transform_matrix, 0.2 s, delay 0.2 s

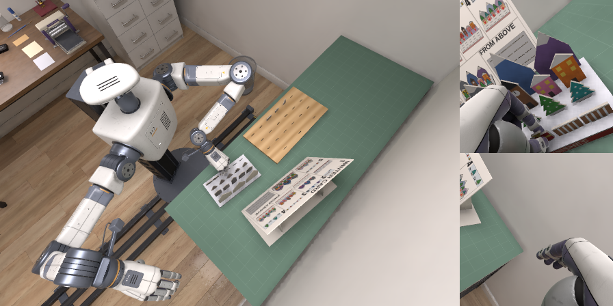R 401 -478 1165, 0 0 -100, 100 0 0, 96, tips 15 -12 123, 21 106 124, 4 106 125, -13 107 122, -28 104 102. L 402 -53 833, 16 -9 -98, -89 42 -19, 0, tips 15 -40 124, 16 -55 125, 7 -45 64, -10 -43 57, -22 -41 52. Base. Camera 629 -346 1877, -19 35 -92, 94 32 -8
right matrix: -0.001 1.000 0.000 0.401 1.000 0.001 0.000 -0.478 0.000 0.000 -1.000 1.165; gripper: 0.096; thumb: 0.015 -0.012 0.123; index: 0.021 0.106 0.124; middle: 0.004 0.106 0.125; ring: -0.013 0.107 0.122; little: -0.028 0.104 0.102
left matrix: -0.429 -0.889 0.164 0.402 -0.903 0.420 -0.086 -0.053 0.008 -0.185 -0.983 0.833; gripper: 0.000; thumb: 0.015 -0.040 0.124; index: 0.016 -0.055 0.125; middle: 0.007 -0.045 0.064; ring: -0.010 -0.043 0.057; little: -0.022 -0.041 0.052
base: 0.000 0.000 0.000

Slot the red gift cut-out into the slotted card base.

right matrix: 0.000 1.000 0.000 0.402 1.000 0.000 0.000 -0.478 0.000 0.000 -1.000 1.164
left matrix: -0.428 -0.889 0.163 0.402 -0.904 0.420 -0.085 -0.053 0.008 -0.184 -0.983 0.832; gripper: 0.005; thumb: 0.015 -0.033 0.124; index: 0.016 -0.061 0.125; middle: 0.007 -0.044 0.071; ring: -0.010 -0.041 0.063; little: -0.022 -0.040 0.055
